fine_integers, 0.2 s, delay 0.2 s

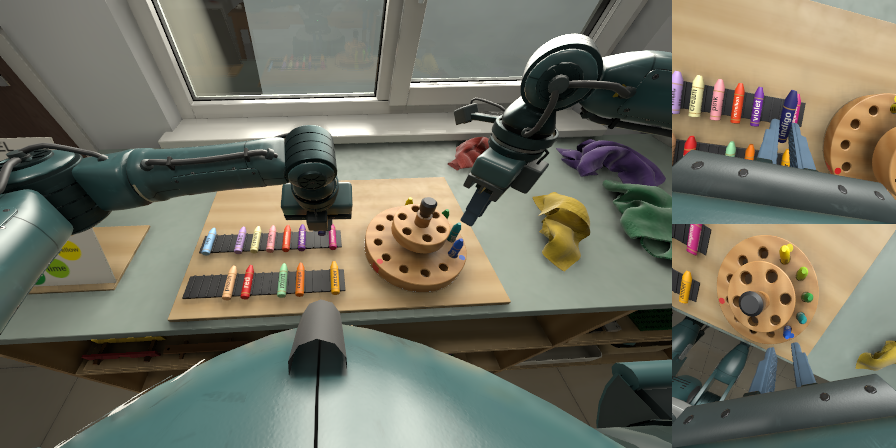R 386 -249 165, -2 3 -100, 65 -76 -3, 21. L 440 8 90, 31 -3 -95, -4 -100 2, 14. Base. Head -3 49. Camera 107 -4 468, 66 -3 -75, -5 -100 0
38640,-24866,16500,-29169,-10823,135,2144,43979,785,8965,30786,-625,4879,1446,0,0,0,-507,8496

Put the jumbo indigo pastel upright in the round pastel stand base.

39648,-20410,19711,-26943,-13116,1628,2944,43025,-655,11706,29698,-1214,8680,903,-6,7,0,-511,8496
